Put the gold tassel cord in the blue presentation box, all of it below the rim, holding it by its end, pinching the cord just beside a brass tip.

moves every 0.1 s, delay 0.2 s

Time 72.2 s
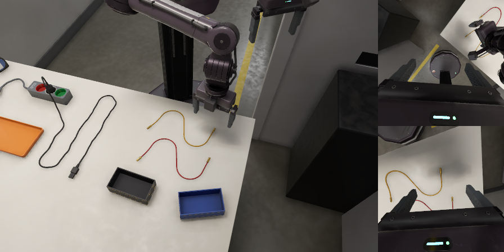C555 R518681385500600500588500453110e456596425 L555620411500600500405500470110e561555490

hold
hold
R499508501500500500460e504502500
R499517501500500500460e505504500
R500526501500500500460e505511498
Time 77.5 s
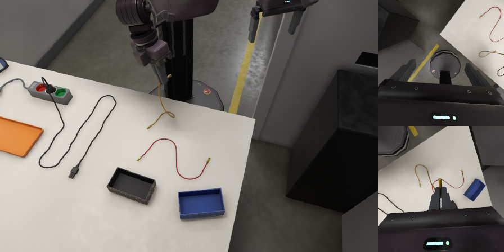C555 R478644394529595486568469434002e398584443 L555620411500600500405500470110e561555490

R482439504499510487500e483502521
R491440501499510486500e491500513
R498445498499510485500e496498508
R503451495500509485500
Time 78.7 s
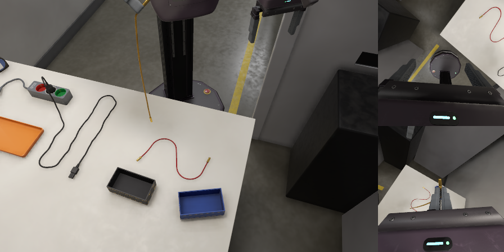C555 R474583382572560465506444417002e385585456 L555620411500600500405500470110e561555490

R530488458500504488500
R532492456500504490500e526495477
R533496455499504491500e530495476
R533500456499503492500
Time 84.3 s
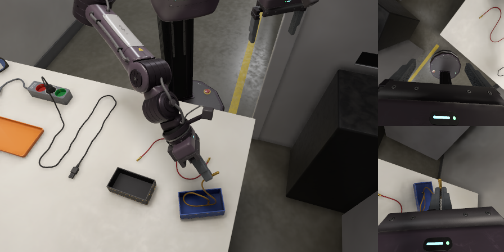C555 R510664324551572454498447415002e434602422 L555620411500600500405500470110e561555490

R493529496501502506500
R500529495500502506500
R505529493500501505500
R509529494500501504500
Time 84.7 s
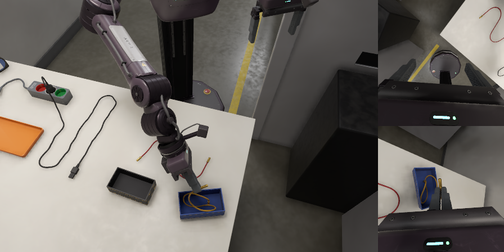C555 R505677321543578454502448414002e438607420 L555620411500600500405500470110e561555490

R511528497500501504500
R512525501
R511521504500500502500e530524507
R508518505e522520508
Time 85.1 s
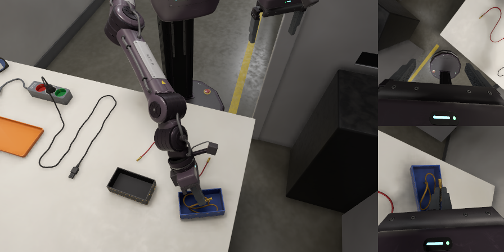C555 R509691318538581454504449414002e452618421 L555620411500600500405500470110e561555490

R506514506e515518506
R502511506e509515504
R499507505e505510503
R498503505e504507502
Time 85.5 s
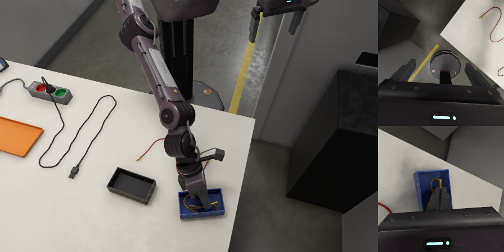C555 R513699319536581454505449414002e461625423 L555620411500600500405500470110e561555491

R499500505
hold
hold
R498498504
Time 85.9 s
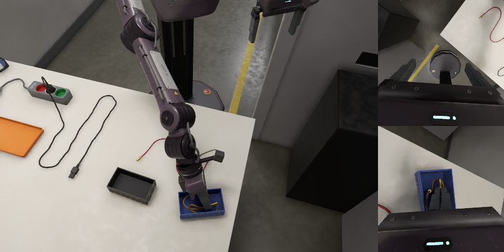C555 R513701319536581454505449414002e462627423 L555620411500600500405500470110e561555491

R498498504499500500512
hold
R499498504500500500500
hold
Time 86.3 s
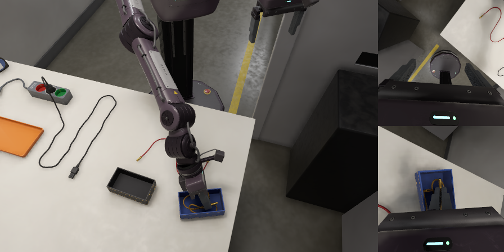C555 R513701319536581454505449414002e461627423 L555620411500600500405500470110e561555491

hold
hold
R498497504
R497490505
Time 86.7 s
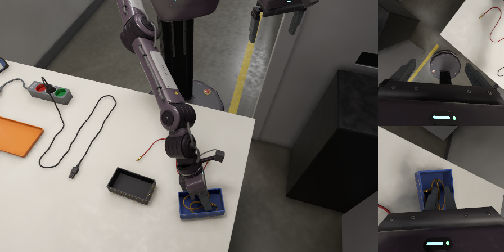C555 R513701319536581454505449414014e461627423 L555620411500600500405500470110e561555490

R496481506
R494471509
R493463513
R492459516
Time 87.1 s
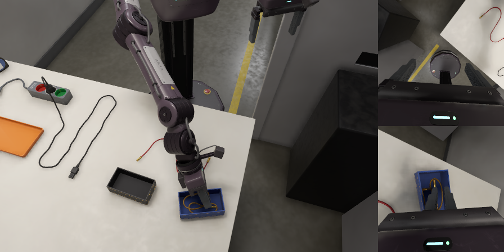C555 R512695320536581454505449414014e457622422 L555620411500600500405500470110e561555490

R491461519
R490466522
R491473522
R492480519
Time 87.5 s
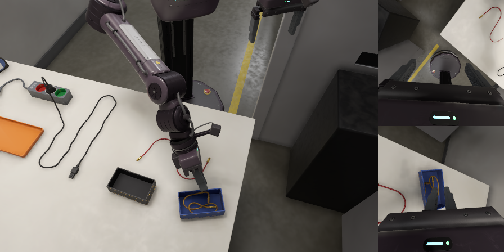C555 R509678327536581453505448415014e442607421 L555620411500600500405500470110e561555491

R494486515e490488504
R497492509
hold
hold
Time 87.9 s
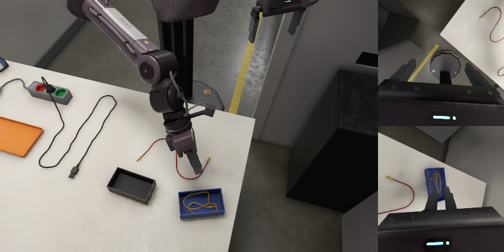C555 R506670334536581454505449414014e432599423 L555620411500600500405500470110e561555490

hold
hold
hold
hold
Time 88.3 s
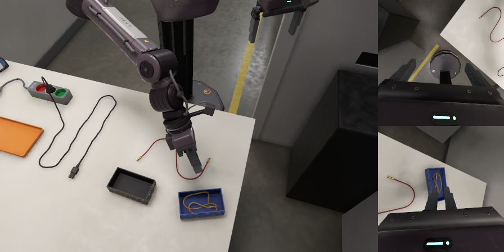C555 R505670334536581454505449414014e431598423 L555620411500600500405500470110e561555490

hold
hold
hold
hold
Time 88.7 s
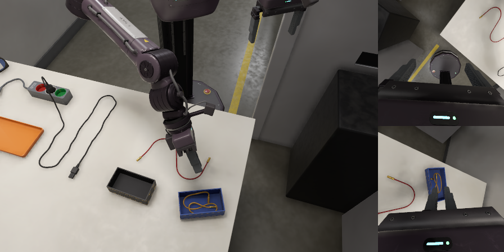C555 R505670334536581454505449414014e431598423 L555620411500600500405500470110e561555490

hold
hold
hold
hold
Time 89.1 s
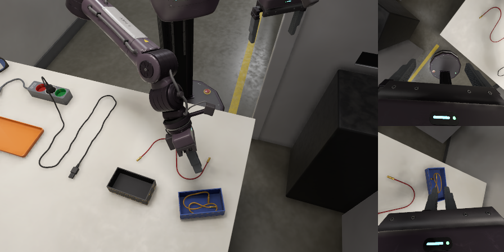C555 R505670334536581454505449414014e431598423 L555620411500600500405500470110e561555490

done
